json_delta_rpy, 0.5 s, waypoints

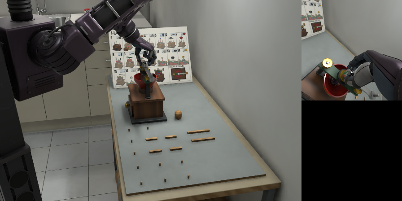R 474 -84 238, -1 0 -100, 83 -56 -1, 19, tips 13 23 104, 21 53 105, 6 56 105, -9 36 47, -18 35 43. Base. Camera -318 -889 656, 63 62 -46, 70 -72 0

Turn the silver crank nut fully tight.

{"arm": {"position": {"x": -0.4, "y": -3.9, "z": 0.0}, "rotation": {"roll": -0.2, "pitch": -0.1, "yaw": 22.1}, "grip": 0.37, "thumb": {"thumb_x": 0.0, "thumb_y": -5.3, "thumb_z": 0.3}, "index": {"index_x": 0.0, "index_y": 5.9, "index_z": 0.0}, "middle": {"middle_x": 0.2, "middle_y": 5.7, "middle_z": 0.2}, "ring": {"ring_x": -0.2, "ring_y": 0.2, "ring_z": -0.4}, "little": {"little_x": 0.3, "little_y": 0.0, "little_z": 0.2}}, "base": {"forward": -0.1, "left": 0.0, "turn_left": 0.0}}
